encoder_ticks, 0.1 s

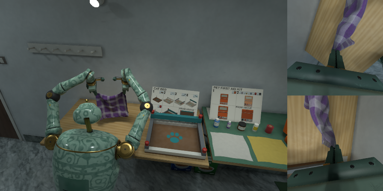R joints 146 21 -76 65 -125 131 -104, 632 -112 1116, 31 21 -93, 89 27 36, 4. L joints 160 22 -93 79 -113 128 -62, 571 108 1115, 35 2 -94, -90 -27 -34, 2. Torso joints 95. Base. Camera -599 -469 1834, 85 14 -51, 16 -99 0
3707,2288,1185,2787,631,3535,862,4,3873,2295,989,2946,761,3509,1346,2,95,0,0,2048

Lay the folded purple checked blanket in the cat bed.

3710,2308,1210,2816,610,3525,965,5,3874,2271,964,2862,760,3475,1204,0,95,0,0,2048
